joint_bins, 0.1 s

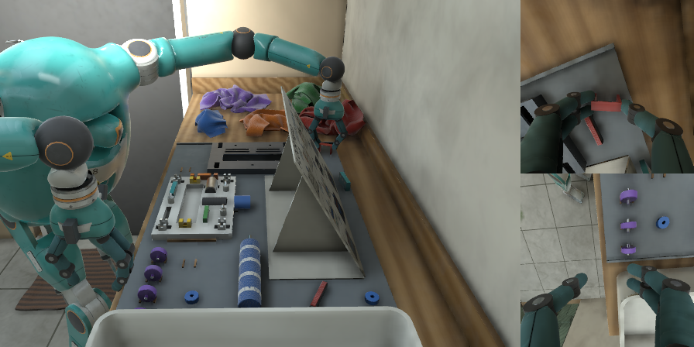R joints 113 86 -83 104 103 -87 12, 499 -320 132, 0 -1 -100, 87 50 -1, 56, tips 0 -37 146, 12 36 146, -12 36 147. L joints 89 85 -71 68 -81 80 11, 551 516 40, 1 0 -100, 99 12 1, 35, tips 0 26 145, 12 -25 147, -12 -27 146. Torso joints 399. Base. Camera 985 -627 606, -44 75 -49, 86 51 0

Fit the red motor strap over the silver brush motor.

128 128 128 128 128 128 128 114 128 128 128 128 128 128 128 128 128 131 131 129 132 128 133 132 41 128 128 128 128 129 127 128 128 128 128 128 128 128
